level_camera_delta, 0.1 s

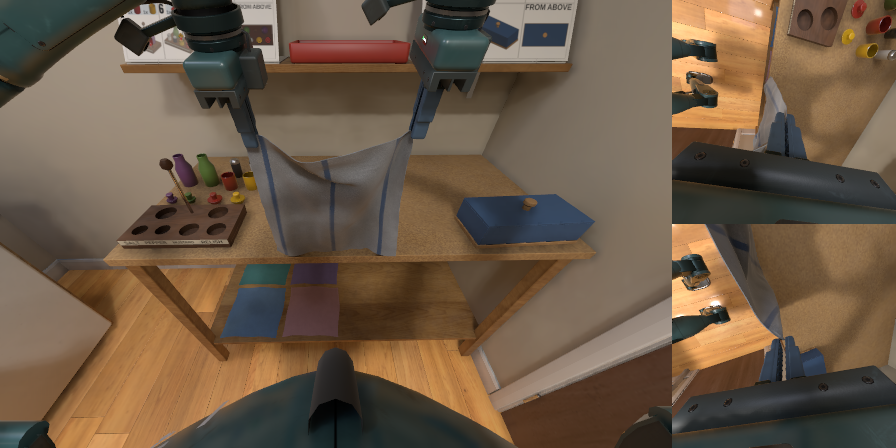R 126 115 354, 0 98 21, 1 -21 98, 6. L -136 132 360, 0 98 22, 0 -22 98, 2. Base. Head 0 41. Camera 476, 0 66 75, 100 0 0

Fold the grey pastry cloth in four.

R500500500500500500499 L500500500500500500498 B500500500 E501500
